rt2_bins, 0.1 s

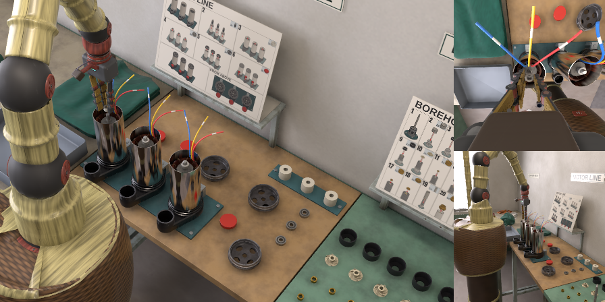R 447 240 270, 0 0 -100, 0 -100 0, 21. Base. Camera -481 -851 1594, 56 39 -73, 60 -80 4

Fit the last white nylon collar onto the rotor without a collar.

0 128 128 125 128 128 128 226 128 128 128
